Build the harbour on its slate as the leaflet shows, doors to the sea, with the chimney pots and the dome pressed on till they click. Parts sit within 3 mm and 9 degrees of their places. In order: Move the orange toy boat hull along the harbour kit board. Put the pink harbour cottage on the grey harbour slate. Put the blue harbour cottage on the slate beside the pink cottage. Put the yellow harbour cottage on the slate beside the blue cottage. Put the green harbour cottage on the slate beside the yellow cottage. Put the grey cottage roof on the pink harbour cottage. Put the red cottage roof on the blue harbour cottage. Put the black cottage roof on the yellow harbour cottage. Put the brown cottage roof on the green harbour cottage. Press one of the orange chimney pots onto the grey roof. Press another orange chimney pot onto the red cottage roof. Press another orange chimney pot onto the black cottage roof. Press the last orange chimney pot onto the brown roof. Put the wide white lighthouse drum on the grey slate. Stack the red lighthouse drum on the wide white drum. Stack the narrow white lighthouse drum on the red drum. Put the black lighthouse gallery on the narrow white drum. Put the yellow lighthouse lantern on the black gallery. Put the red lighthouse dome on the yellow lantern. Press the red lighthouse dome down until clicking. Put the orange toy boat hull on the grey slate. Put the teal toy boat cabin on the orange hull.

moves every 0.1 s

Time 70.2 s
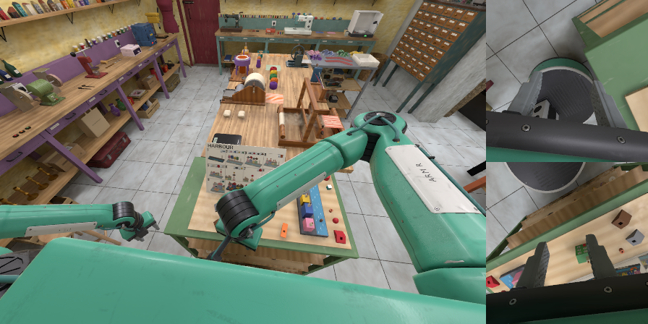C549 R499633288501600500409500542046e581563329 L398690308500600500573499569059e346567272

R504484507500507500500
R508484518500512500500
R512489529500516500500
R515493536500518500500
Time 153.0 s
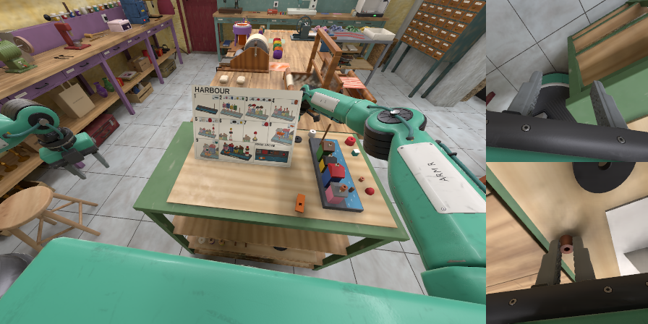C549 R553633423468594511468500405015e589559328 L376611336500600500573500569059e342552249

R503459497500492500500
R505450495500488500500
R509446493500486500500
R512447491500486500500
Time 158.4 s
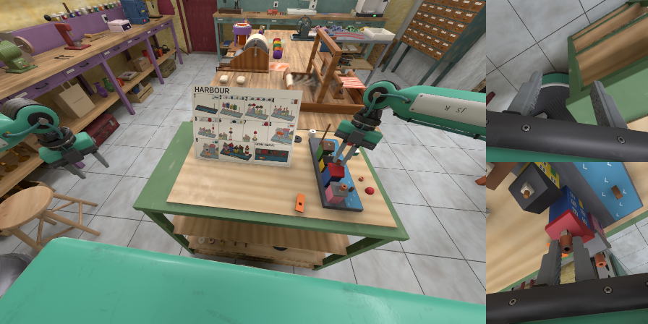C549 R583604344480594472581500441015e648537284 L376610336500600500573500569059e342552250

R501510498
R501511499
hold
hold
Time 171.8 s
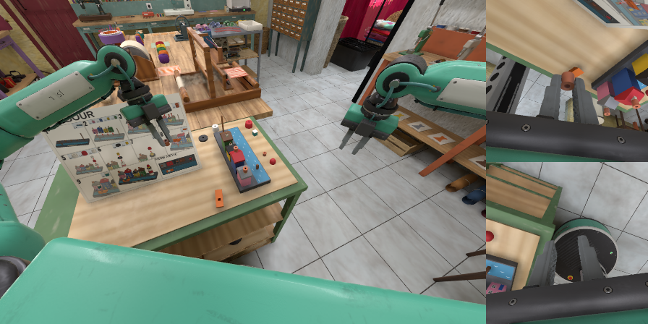C549 R585590345500600500581500441027e649526277 L445586348525594476569500572015e361559305

L547499524500510500500
L547499524501510500500
L547499525501510500500
L547499525501509500500
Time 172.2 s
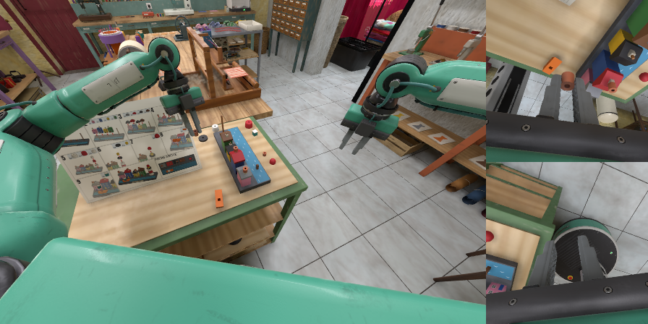C549 R585590345500600500581500441027e649526277 L465586359521594472580500560015e379560325

L547499525501510499500
L546501524501510499500e548489528
L538512520501509500500e540487521
L528523515501509500500e531499514
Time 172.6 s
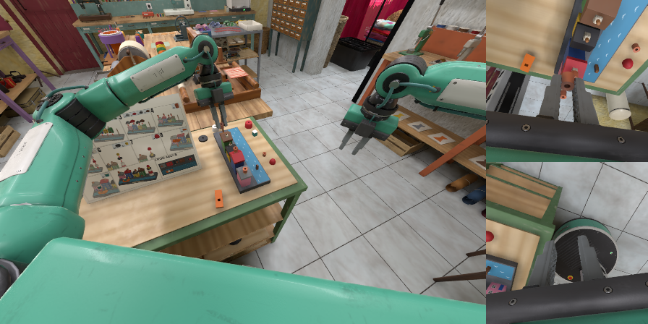C549 R584590345500600500581500441027e649526277 L485589370516594469588500548015e399556337

L515527509501507499500e519509508
L505525504501505499500
L499519500
L498512499500501500500
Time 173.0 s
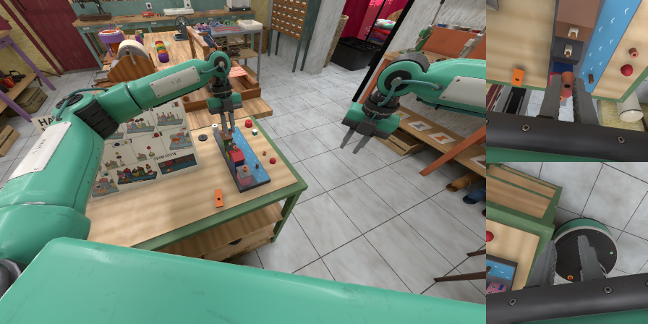C549 R585589345499600500581500441027e649526277 L489598372514594469591499540015e404559339

L499508499500501500500
L499505499
L499502499
hold
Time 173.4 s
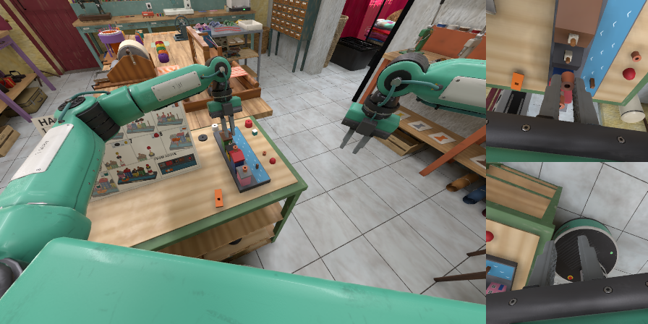C549 R585589345499600500581500441027e649526277 L489601372514594468592499540015e404560339

hold
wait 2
L498500499
hold
hold
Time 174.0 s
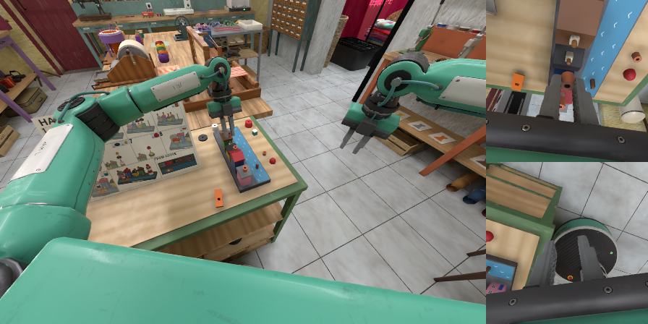C549 R585589345499600500581500441027e649526277 L489601372514594469592499540015e403560339

hold
L500506498499500500500
L500512497498500499500
L500514498
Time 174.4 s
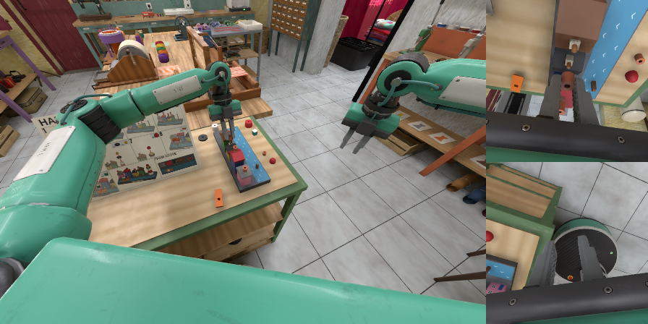C549 R585589345499600500581500441027e649526277 L489605372515593467592500540015e403562339

L499512499
L499509499
L500506499
L500503499
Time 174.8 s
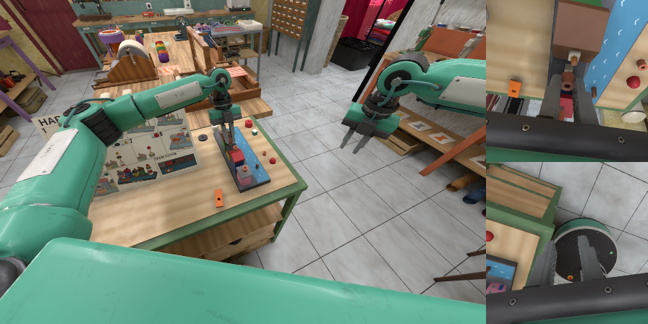C549 R585589345499600500581500441027e649526277 L489609372515593467592499540015e403564338

hold
hold
hold
L499502498
L499504499
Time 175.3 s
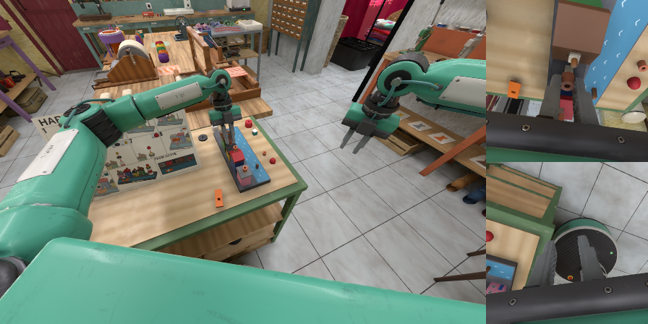C549 R585589345499600500581500441027e649526277 L489609372515593467592499540015e403564338

L499505499
L499508499
L499510499
L500511499
L500511498
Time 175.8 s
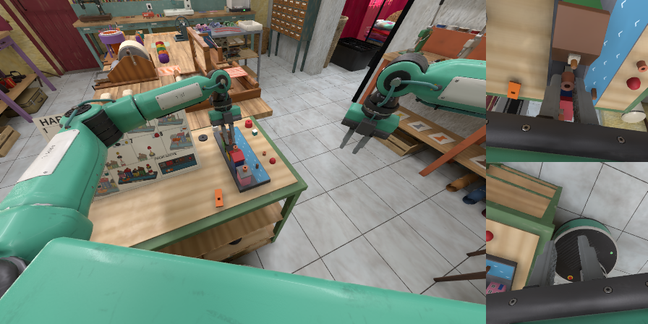C549 R585589346499600500581501441027e649526278 L489610373515593467592499540015e403565339

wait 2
L499508498
L499505498
L499502498
L500499498
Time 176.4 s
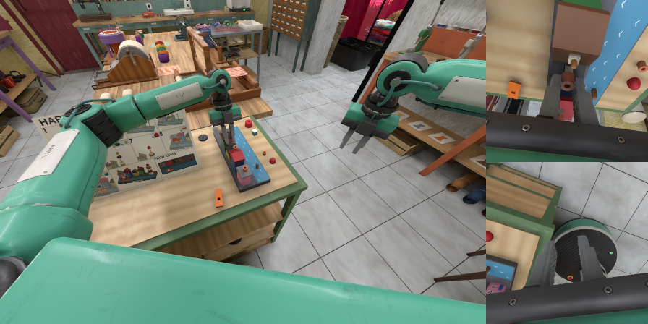C549 R585589346499600500581500441027e649526277 L489610372515593467592499540015e403565339

L500497498
L500495498
L499495498
L499497499
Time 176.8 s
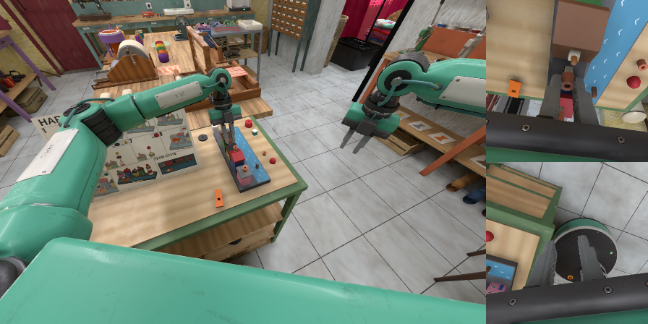C549 R585589345499600500581500441027e649526277 L489609372515593467592499540015e403564338

hold
hold
L500501499
L499502499
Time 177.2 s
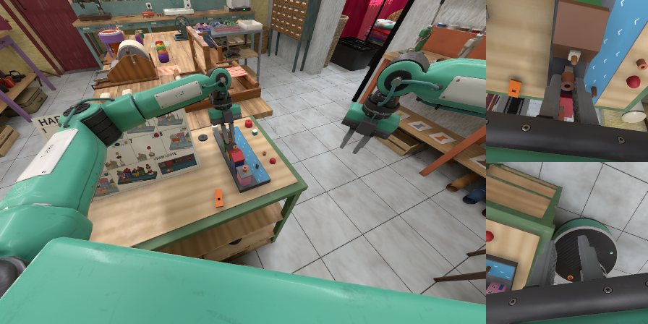C549 R585589345499600500581500441027e649526277 L489609372515593467592499540015e403564338

L499502499
L499501499500500500512
hold
L500500499
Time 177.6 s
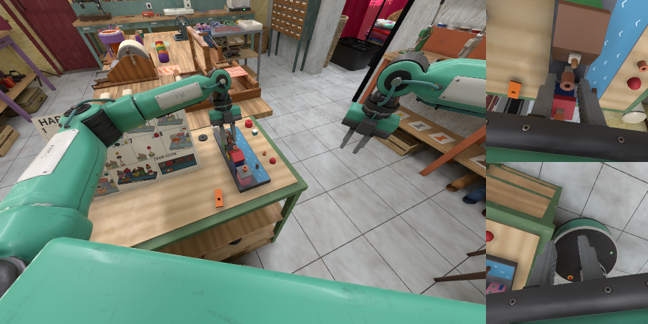C549 R585589345499600500581500441027e649526277 L489610372515593467592500540027e403565338

hold
hold
hold
L499489499
L502479499501500500500
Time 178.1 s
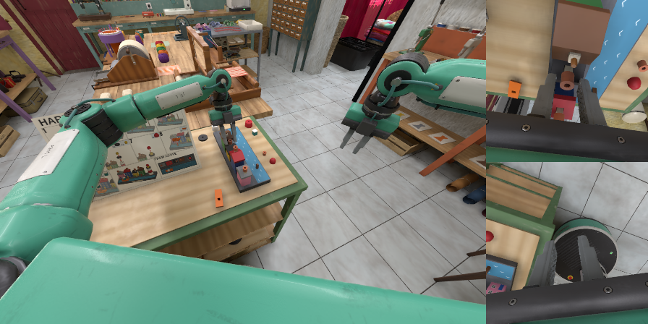C549 R585589345499600500581500441027e649526277 L489608372515593467592500540027e403564338

L517477502504499502500
L533482505508499503503
L544490507509499504500
L547498508509499504503
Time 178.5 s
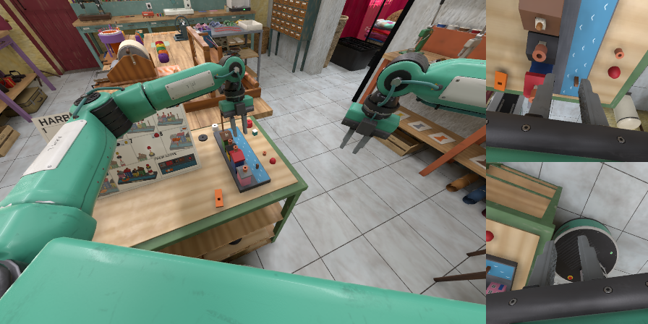C549 R585589345500600500581500441027e649526277 L501601374511596476591500541030e414558343

L546506507509499504500
L544513507510499504500
L536525507510499503500
L527535506509499503500
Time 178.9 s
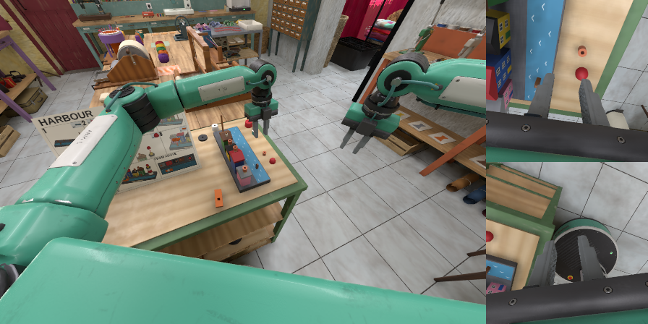C549 R584589345499600500581500441027e648526277 L518605378506599487591500542031e432557346

L515540504508499503500
L507538503508499503503
L502530501506499502500
L499518500
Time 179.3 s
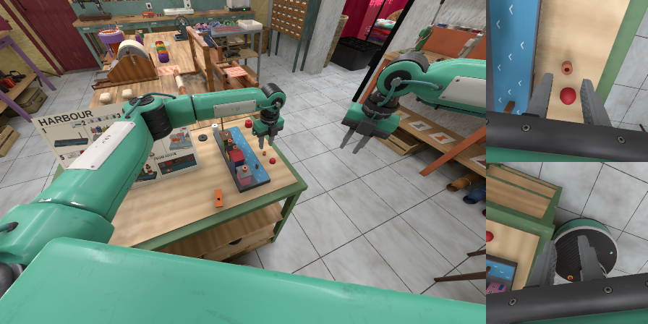C549 R584589345499600500581500441027e648526277 L525623379500600499590500543034e438563346

L498508499501500500500
hold
hold
hold
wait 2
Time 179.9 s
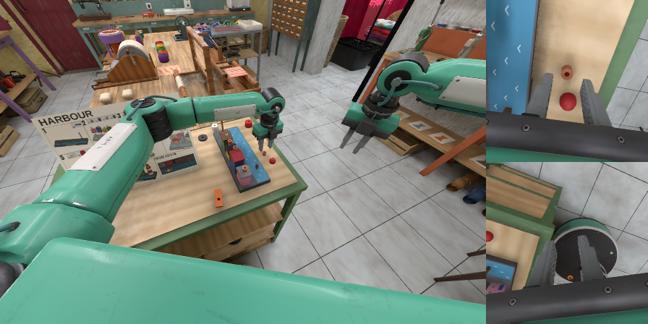C549 R584589345499600500581501441027e648526277 L525625380500600500590500543034e438564346

L499507499
L500515499
L500518499
L499515499
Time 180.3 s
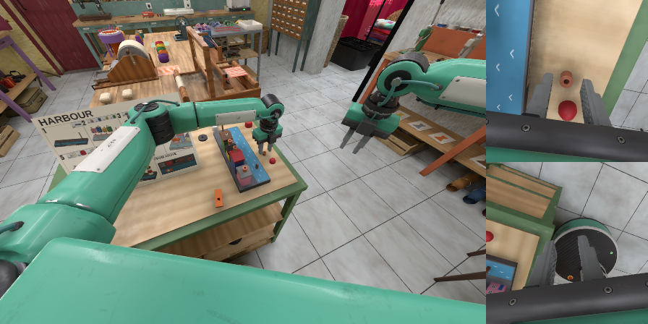C549 R584589345499600500581501441027e648526277 L525632379500600500590500543034e438567345

L499511499
L499507499501501500466
L499503499
L499501499500500500500
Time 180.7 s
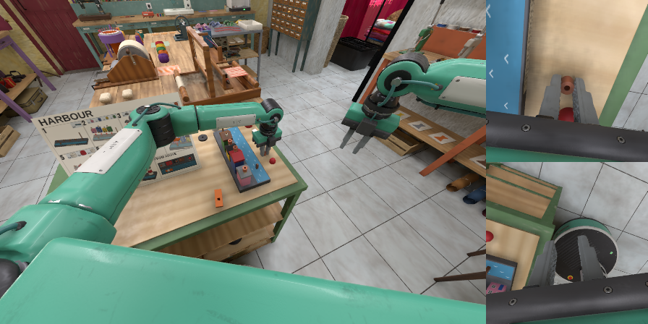C549 R584589345499600500581501441027e648526277 L525634380500600500591500543015e439569345

hold
hold
L499489499
L498477499
L497463499
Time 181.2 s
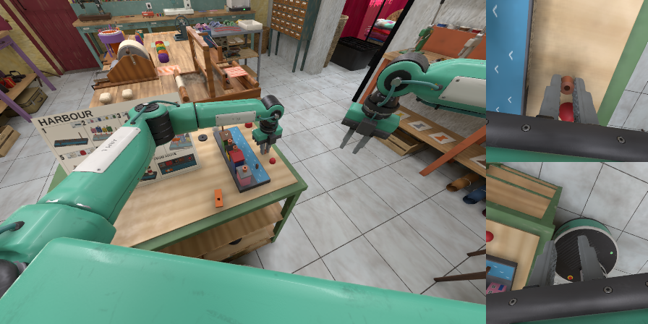C549 R584589345499600500581500441027e648526277 L525630379500600500590500543015e438566345

L496455498500501500500
L493450499
L490450500
L484451500
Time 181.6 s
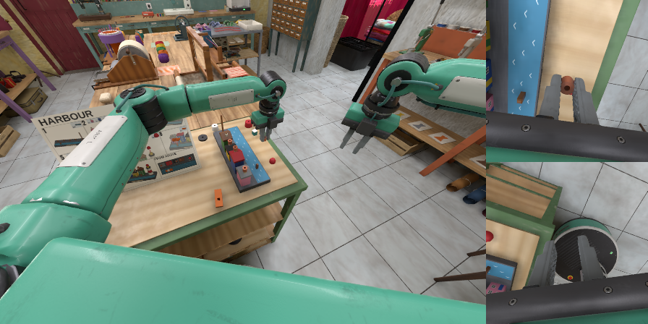C549 R584589345499600500581501441027e648526277 L523609380500600501591500542015e435556346

L478455500500501500500
L469462501
L460471501
L453484502499501500500
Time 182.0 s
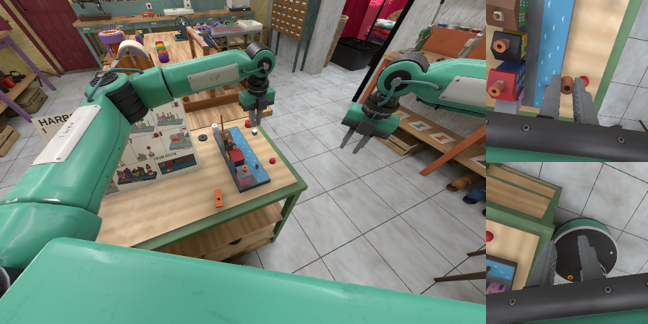C549 R584589345499600500581501441027e648526277 L510593380500600501591499541015e424548345

L450493502
L452500502500501501500
L457503502
L468507501
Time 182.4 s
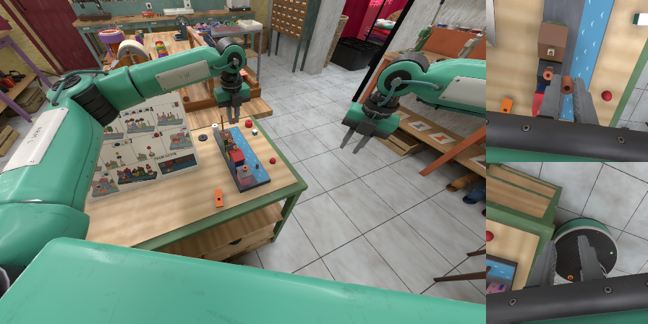C549 R585589345499600500581500441027e649526277 L490592381500600501592500540015e407549340

L479510500
L490510500
L496509500
L499507499
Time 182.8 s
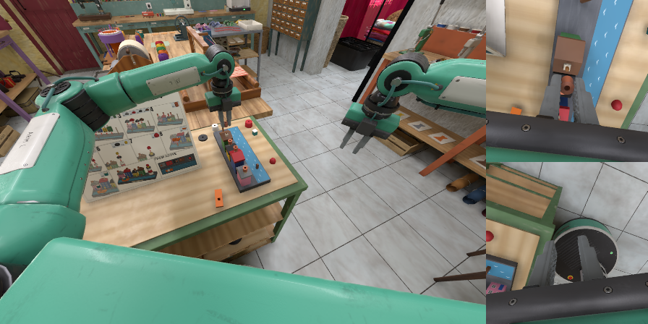C549 R585589345499600500581500441027e649526277 L484597382500600501592500540015e402551338

L499504499
hold
L500500499
hold
hold
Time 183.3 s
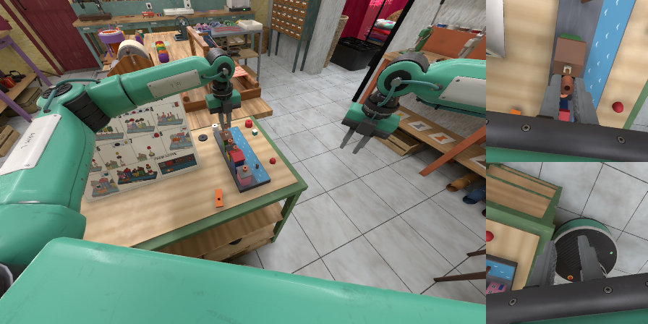C549 R585589345499600500581500441027e649526277 L484598382500600501592500540015e402552338

L499506500499500499500
L499513500
L499514500
L499511499
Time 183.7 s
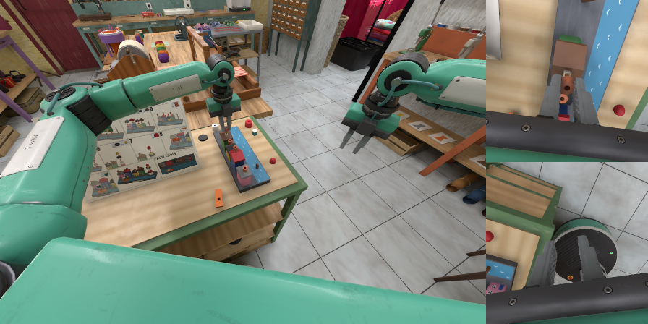C549 R585589345499600500581500441027e649526277 L484602382500600500592500540015e402554338

L500509499
L500508499
L499507499
L499507499
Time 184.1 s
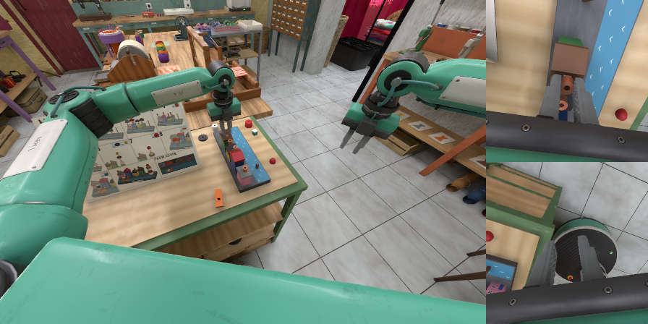C549 R585589345499600500581500441027e649526277 L484606382500600500592500540015e402556338

L499509499
L499512499
hold
hold
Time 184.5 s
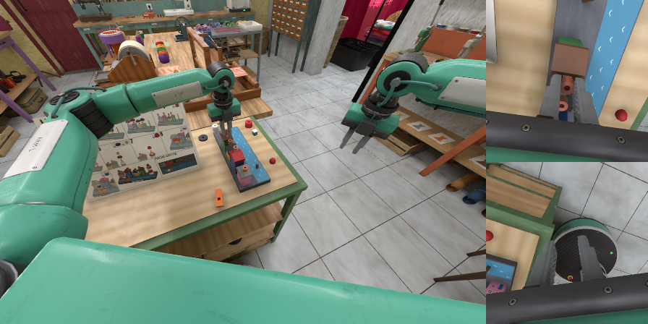C549 R585589346499600500581501441027e649526278 L484606383500600501592499540015e402557339

L499508499e500500500
L499505499
L499502499
L500500499
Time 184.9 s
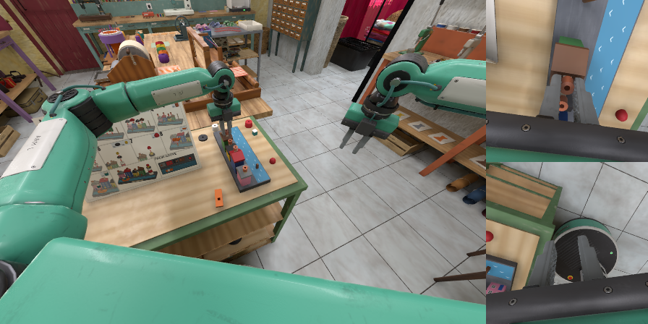C549 R585589346499600500581500441027e649526277 L484606382500600500592500540015e402555339

L500497499
L499495499
hold
hold
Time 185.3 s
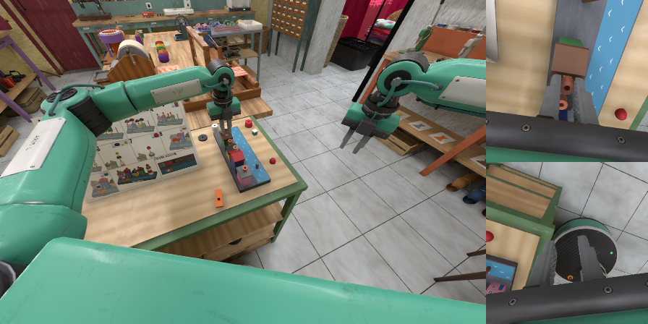C549 R585589345499600500581500441027e649526277 L484605382500600500592500540015e402555338

hold
hold
L500500499
L500502499
hold
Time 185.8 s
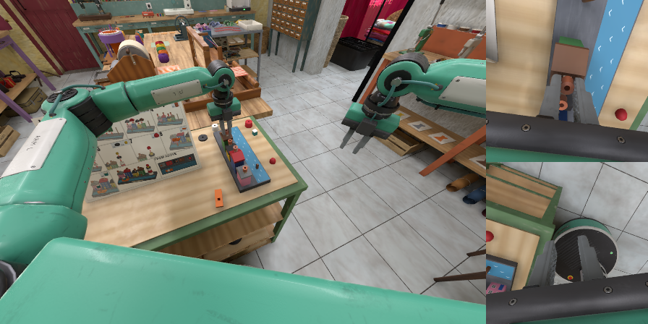C549 R585589345499600500581500441027e649526277 L484606382500600500592500540015e402555338

L499501499500500500512
hold
hold
hold
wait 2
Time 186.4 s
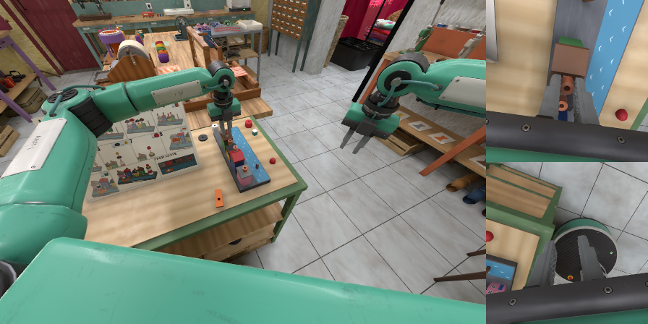C549 R585589345499600500581500441027e649526277 L484606382500600499592500540025e402555338

hold
hold
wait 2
L499488499500501500500
L496476502500502500500
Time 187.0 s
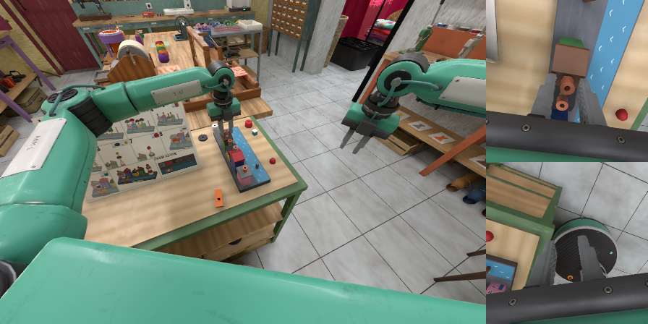C549 R585589345499600500581500441027e649526277 L484605382500600499592500539027e402554338

L485469512501505500500
L473469521502509500503
L467469527503512501500
L465471528503513501500
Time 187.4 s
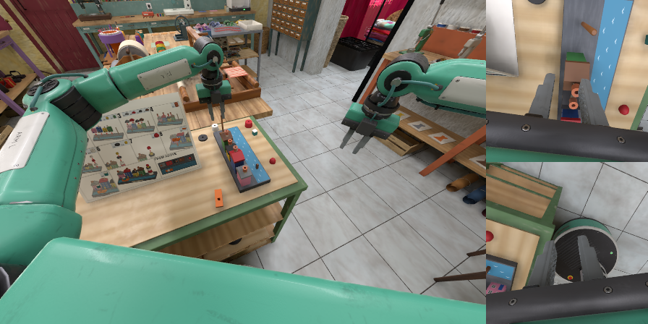C549 R585589345499600500581500441027e649526277 L475592391500600502596500528030e399548337

L462473527503514501500
L460478525503514500504
L456484522503515500500
L452489519504515501503
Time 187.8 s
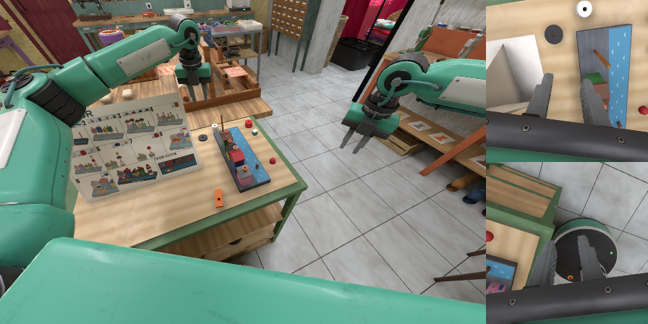C549 R585589345499600500581500441027e649526277 L457582402500600506600499506034e392545333

L449495516504516500500
L449500513504516500504
L449505510504516500500
L449507507504516500503e475504482
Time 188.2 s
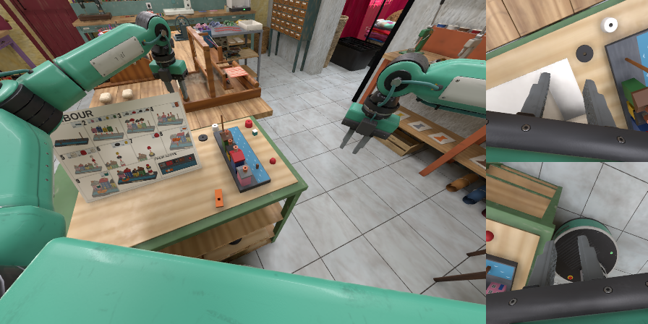C549 R585589345499600500581500441027e649526277 L435582408503599511598500482041e382547326

L449508504504515499500
L448508501504515499504
L449508498504515499500
L449507496504514498504
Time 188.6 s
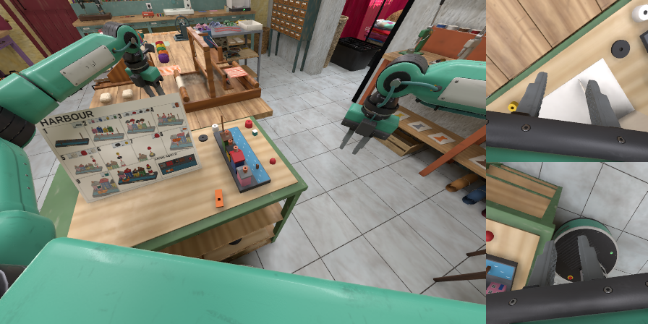C549 R585589345500600500581500441027e649526277 L412587409507598516591500460048e370550317

L450507493504513498500
L450508490505512498504
L451508486505512497500
L453509483505512497503
